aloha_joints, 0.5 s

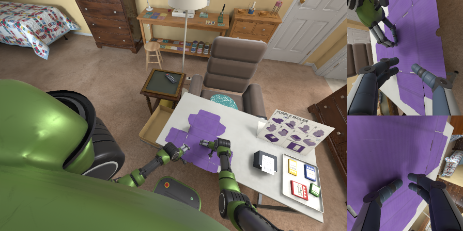R joints -14 8 63 2 -61 -78, 508 -21 746, 13 69 -71, -13 72 68, 10, tips 0 -14 145, 12 14 147, -12 14 147. L joints -23 -23 104 6 -73 -2, 382 74 811, 66 -35 -66, -64 20 -74, 26, tips 0 22 145, 12 -21 147, -12 -21 146. Torso joints 721. Base. Camera 91 31 1713, 49 24 -84, 44 -90 0
[-0.394, -0.409, 1.818, 0.097, -1.268, -0.030, 0.21, 0.000, 0.022, 0.145, 0.012, -0.021, 0.147, -0.012, -0.021, 0.146, -0.237, 0.144, 1.100, 0.030, -1.056, -1.355, 0.08, 0.000, -0.014, 0.145, 0.012, 0.014, 0.147, -0.012, 0.014, 0.147, 0.721, 0.000, 0.000, 0.000]

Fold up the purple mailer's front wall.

[-0.637, -0.394, 1.504, 0.249, -0.824, 0.362, 0.21, 0.000, 0.022, 0.145, 0.012, -0.021, 0.147, -0.012, -0.021, 0.146, -0.236, 0.150, 1.071, 0.030, -1.038, -1.358, 0.31, 0.000, -0.043, 0.149, 0.012, 0.015, 0.147, -0.012, 0.015, 0.147, 0.720, 0.000, 0.000, 0.000]
